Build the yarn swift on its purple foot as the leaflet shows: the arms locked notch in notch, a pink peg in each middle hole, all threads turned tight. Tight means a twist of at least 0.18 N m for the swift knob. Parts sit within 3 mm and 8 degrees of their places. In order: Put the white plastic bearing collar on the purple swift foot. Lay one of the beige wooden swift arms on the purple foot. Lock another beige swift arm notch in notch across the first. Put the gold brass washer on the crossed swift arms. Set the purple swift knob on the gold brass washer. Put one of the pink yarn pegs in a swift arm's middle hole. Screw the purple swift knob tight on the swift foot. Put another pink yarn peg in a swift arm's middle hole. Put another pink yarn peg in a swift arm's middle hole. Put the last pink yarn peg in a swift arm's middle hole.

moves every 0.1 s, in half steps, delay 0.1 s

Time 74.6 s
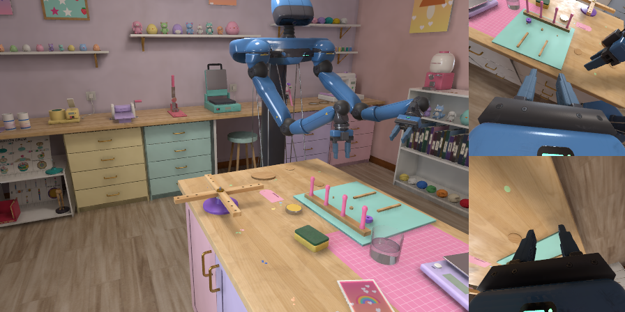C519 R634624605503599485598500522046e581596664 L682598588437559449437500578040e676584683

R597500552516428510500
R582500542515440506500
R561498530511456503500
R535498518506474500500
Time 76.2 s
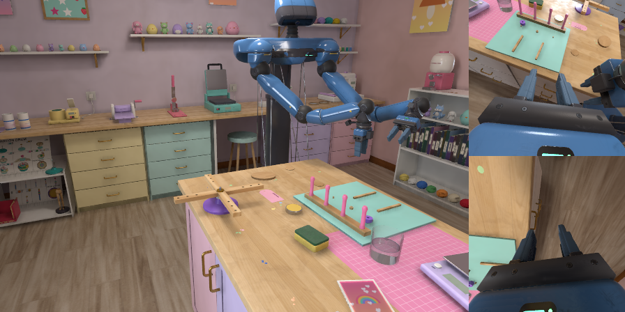C519 R654624614501600500575499566046e595584666 L676598584433559455445500583040e679584678

B495534453
B495537449
B495541444
B495544440
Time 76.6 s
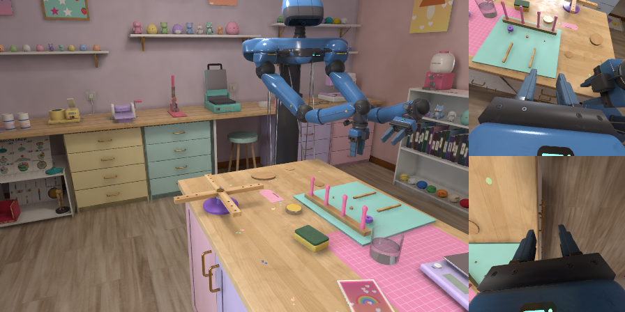C519 R648624612501600500584499554046e598584672 L665597578427559466458500591040e683584670

B494547436
B494550433
B494552429
B494553427
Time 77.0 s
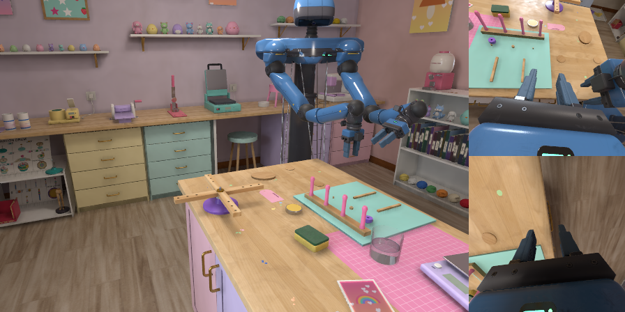C519 R639624609501600500594499535046e603584679 L650597573421559481477500597040e685584659

B494555425
B494557423
B494557422
B494558421
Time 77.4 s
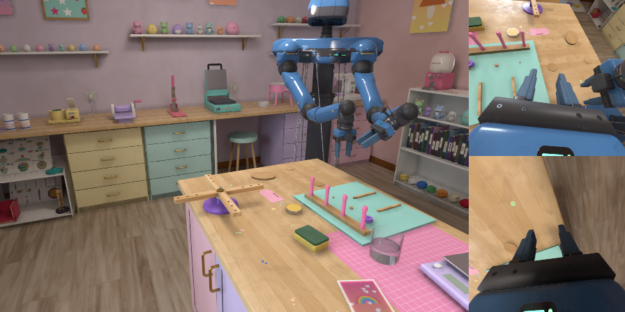C519 R630624609501600500599499515046e608584684 L633598572419559498498500600040e686584650

B494558421
B494558421
B494557422
B494556424
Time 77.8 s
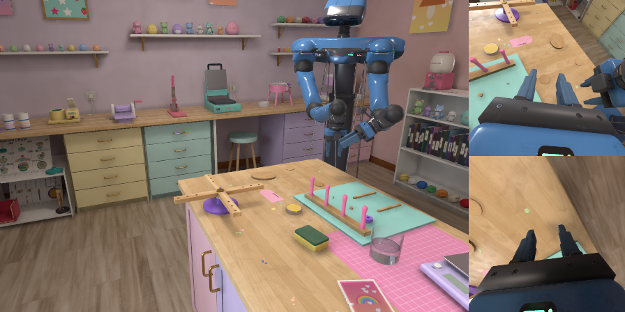C519 R620624611501600500600499491046e616584689 L613597574421559518522500597040e683584637

B494554426
B494553427
B494551430
B494549433
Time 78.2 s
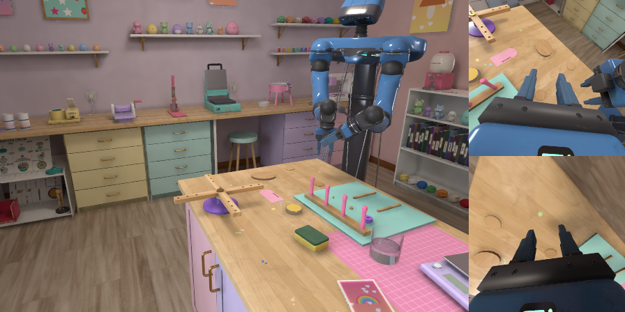C519 R609624616500600500594499465046e627584692 L593598582428559538547500588040e677584623

B494547437
B494544441
B495540444
B495537449
